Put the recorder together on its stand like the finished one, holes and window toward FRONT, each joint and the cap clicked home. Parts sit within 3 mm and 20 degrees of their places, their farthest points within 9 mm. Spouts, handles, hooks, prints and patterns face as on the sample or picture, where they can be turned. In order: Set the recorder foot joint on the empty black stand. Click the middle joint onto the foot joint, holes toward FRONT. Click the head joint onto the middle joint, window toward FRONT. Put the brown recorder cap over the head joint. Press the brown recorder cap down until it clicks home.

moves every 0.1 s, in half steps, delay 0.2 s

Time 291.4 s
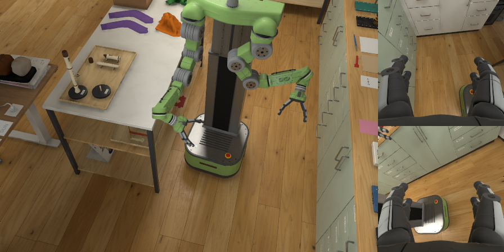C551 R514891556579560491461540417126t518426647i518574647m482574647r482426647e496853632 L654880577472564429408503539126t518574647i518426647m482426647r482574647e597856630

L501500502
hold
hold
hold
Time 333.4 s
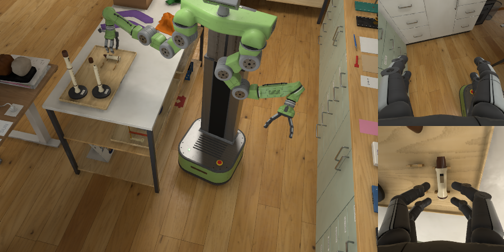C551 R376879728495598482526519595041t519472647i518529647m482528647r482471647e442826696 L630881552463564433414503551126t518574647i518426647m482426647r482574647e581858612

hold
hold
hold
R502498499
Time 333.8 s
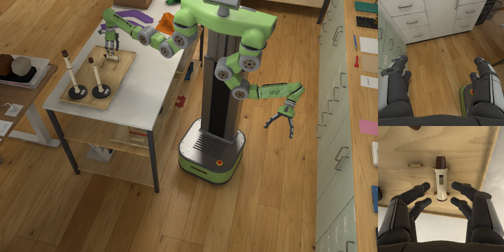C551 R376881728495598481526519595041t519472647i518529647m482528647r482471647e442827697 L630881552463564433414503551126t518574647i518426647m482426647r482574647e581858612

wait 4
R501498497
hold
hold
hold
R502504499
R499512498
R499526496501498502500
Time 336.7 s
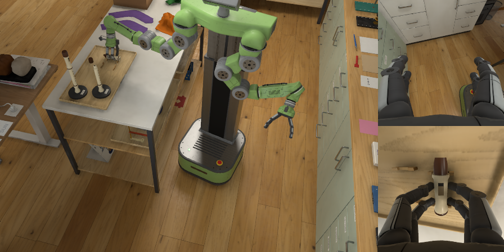C551 R375893726495598482525519595023t519481646i518520646m482520646r482480646e442834695 L630881552463564433414503551126t518574647i518426647m482426647r482574647e581858612

Rr500554454
Rt499541471i500445453
Ri500445452r500553455
hold
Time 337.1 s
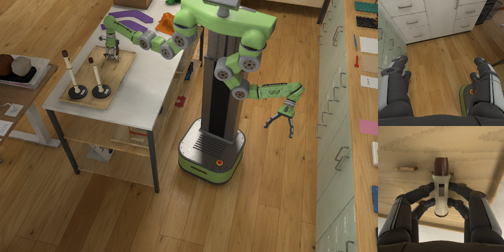C551 R375893726495598482525519595019t519484644i518519645m482519645r482482644e442834695 L630881552463564433414503551126t518574647i518426647m482426647r482574647e581858612

hold
R502490499
R501478497501500504500
R502460487506502517500
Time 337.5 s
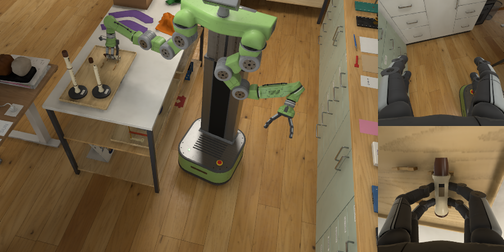C551 R375893727495598482525519595019t518484644i518519645m482519645r482482644e442834695 L630881552463564433414503551126t518574647i518426647m482426647r482574647e581858612

R503444471511502530500
R503430450514502540500
R502422434515504541500
R498424424512504540500
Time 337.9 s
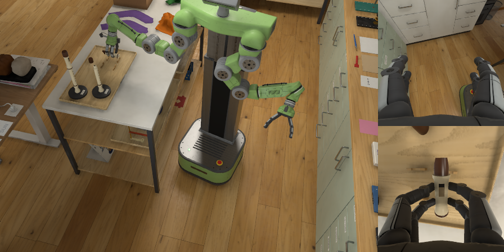C551 R374883723480597487523517596019t518484644i518519645m482519645r482482644e448838691 L630881552463564433414504551126t518574647i518426647m482426647r482574647e581858612

R497426420512502540500
R496430417512502538500
R495430415511502536500
R494432413513502536500
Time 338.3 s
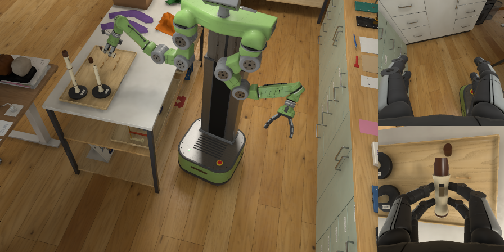C551 R373867708452587498521514597019t518484644i518519645m482519645r482482644e462848678 L630881552463564433414504551126t518574647i518426647m482426647r482574647e581858612

R496434412513502536500
R496434410510502535500
R496436410510502535500
R494438411511502536500
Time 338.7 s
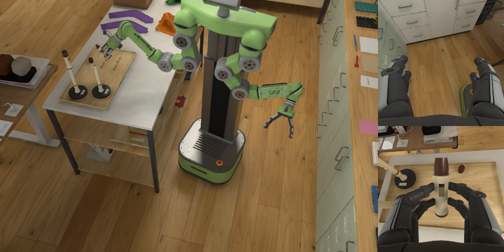C551 R371853689431572507519510598019t518484644i518519645m482519645r482482644e472854667 L630881552463564433414503551126t518574647i518426647m482426647r482574647e581858612

R494440411513502536500
R493440409513502538500t500540472m500445451r500553456
R493442409512502540500
R494448413513504542500
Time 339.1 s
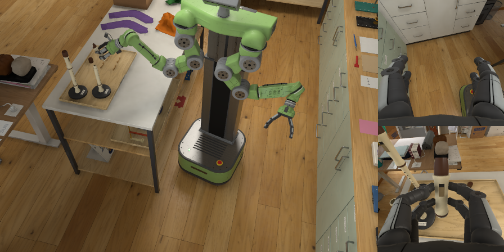C551 R369839671415551514519506598019t518484644i518519645m482519645r482482644e478859659 L630881552463564433414503551126t518574647i518426647m482426647r482574647e581858612

R494454417515504543500
R495468425516504545500
R496482440515502543500
R497498463511502532500
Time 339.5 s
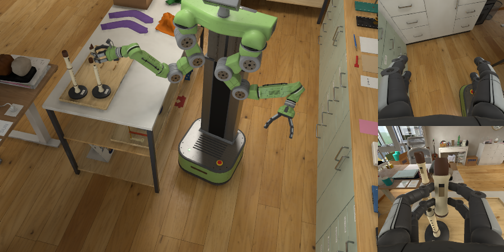C551 R368828652404521520521502598019t518484644i518519645m482519645r482482644e483865654 L630881552463564433414503551126t518574647i518426647m482426647r482574647e581858612

R498510484507500519500
R499512498503500509500
hold
R501504502
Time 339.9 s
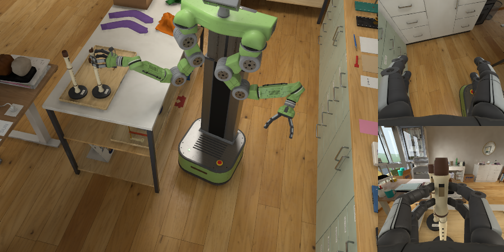C551 R367827645402500521521499598019t518484644i518519645m482519645r482482644e487870653 L630881552463564433414503551126t518574647i518426647m482426647r482574647e581858612

R501502502
hold
R501498502
hold
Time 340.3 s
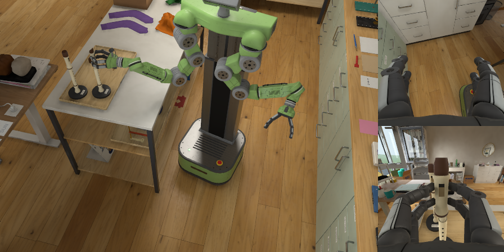C551 R367828645402500521521499598019t518484644i518519645m482519645r482482644e488871653 L630881552463564433414503551126t518574647i518426647m482426647r482574647e581858612

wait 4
R501500502
R501500504
hold
hold
hold
R499500503500502500500
R497504503501504502500
R497510503503504501500
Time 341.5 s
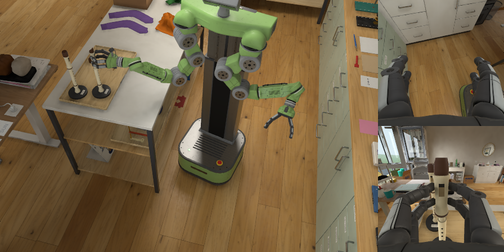C551 R367828646402500522522499598019t518484644i518519645m482519645r482482644e488871653 L630881552463564433414503551126t518574647i518426647m482426647r482574647e581858612

R496514501503506501500
R498516501501504502500
R501516502
R503512501
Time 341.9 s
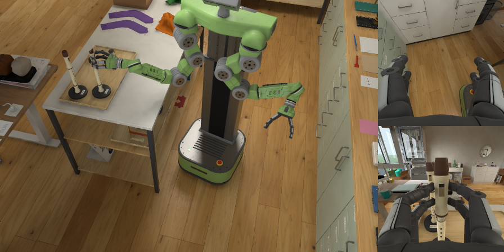C551 R366830646403499525525498597019t518484644i518519645m482519645r482482644e488872653 L630881552463564433414503551126t518574647i518426647m482426647r482574647e581858612

R501508502
hold
hold
hold
